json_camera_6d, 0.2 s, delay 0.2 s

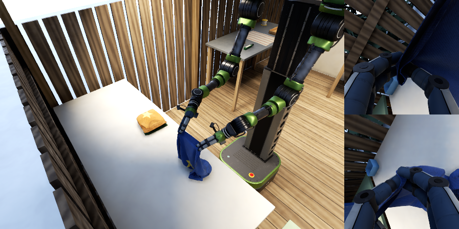R 51 93 1178, -43 90 -2, -2 1 100, 0, tips 0 -3 145, 12 3 146, -12 5 148. L 144 169 1086, -89 44 -12, 1 28 96, 0, tips 0 3 146, 12 -5 147, -12 -6 147. Base. Camera 1134, -5 -75 -66
{"right": {"position": [0.051, 0.093, 1.178], "rotation": [-0.901, -0.433, -0.016, -0.022, 0.008, 1.000], "gripper": 0.000, "thumb": [0.000, -0.003, 0.145], "index": [0.012, 0.003, 0.146], "middle": [-0.012, 0.005, 0.148]}, "left": {"position": [0.144, 0.169, 1.086], "rotation": [-0.460, -0.850, 0.258, 0.011, 0.285, 0.959], "gripper": 0.000, "thumb": [0.000, 0.003, 0.146], "index": [0.012, -0.005, 0.147], "middle": [-0.012, -0.006, 0.147]}, "base": [0.000, 0.000, 0.000]}

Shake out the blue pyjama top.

{"right": {"position": [0.049, 0.096, 1.177], "rotation": [-0.901, -0.433, -0.015, -0.021, 0.008, 1.000], "gripper": 0.000, "thumb": [0.000, 0.021, 0.130], "index": [0.012, -0.015, 0.137], "middle": [-0.012, -0.016, 0.136]}, "left": {"position": [0.143, 0.169, 1.086], "rotation": [-0.460, -0.849, 0.258, 0.012, 0.285, 0.959], "gripper": 0.000, "thumb": [0.000, -0.022, 0.129], "index": [0.012, 0.015, 0.136], "middle": [-0.012, 0.015, 0.136]}, "base": [0.000, 0.000, 0.000]}
